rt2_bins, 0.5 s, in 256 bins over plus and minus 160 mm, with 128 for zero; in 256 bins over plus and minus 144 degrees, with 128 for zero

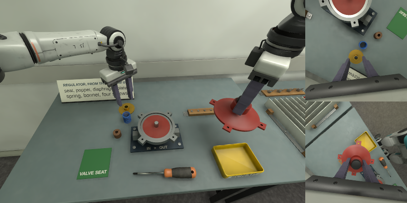R 421 -264 197, 0 0 -100, -76 65 0, 47. L 570 121 69, -1 0 -100, -70 71 0, 49. Base. Head 0 46. Camera 151 0 489, 70 0 -72, 0 -100 0

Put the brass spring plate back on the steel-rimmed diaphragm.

0 128 128 128 128 128 128 181 129 129 112 128 128 128 158 128 128 128 128 128
